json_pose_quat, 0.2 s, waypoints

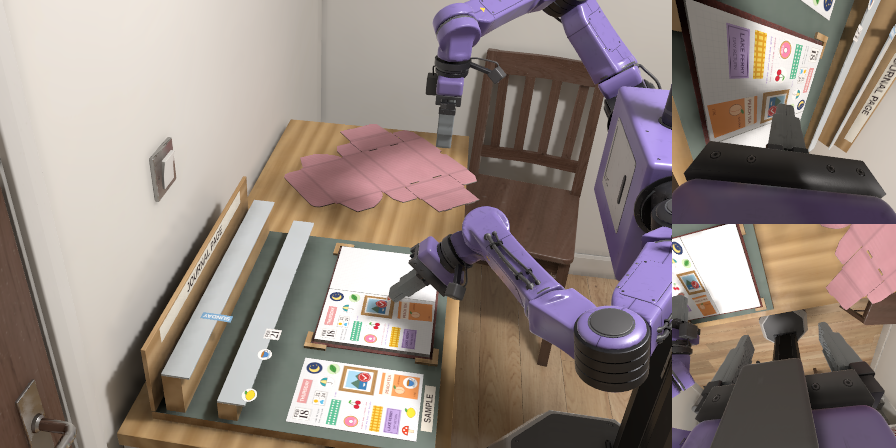R 459 -80 285, 0 0 -100, 0 -100 0, 94. L 512 207 84, 69 0 -73, 73 0 69, 0. Base. Camera 455 1256 919, 14 -82 -55, -98 -18 2
{"right": {"position": [0.459, -0.080, 0.285], "rotation": [0.001, -1.000, 0.001, 0.000], "gripper": 0.094}, "left": {"position": [0.512, 0.207, 0.084], "rotation": [0.261, 0.656, 0.657, 0.263], "gripper": 0.000}, "base": [0.000, 0.000, 0.000]}

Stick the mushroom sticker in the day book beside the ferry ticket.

{"right": {"rotation": [0.000, -1.000, 0.001, 0.000]}, "left": {"position": [0.472, 0.260, 0.074], "rotation": [0.222, 0.671, 0.670, 0.226]}}
